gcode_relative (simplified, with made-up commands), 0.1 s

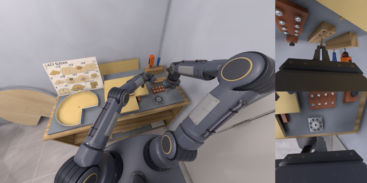R 413 -346 180, 0 1 -100, 2 -100 -1, 0. L 652 -338 105, 44 -69 -58, 88 47 10, 6. Base. Head -14 52. Camera 46 -21 738, 60 -15 -79, -24 -97 0

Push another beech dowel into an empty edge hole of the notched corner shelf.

T2 G91 G1 X-6.1 Y19.0 Z17.8 A4.0 B-4.5 C-5.6 S0.0
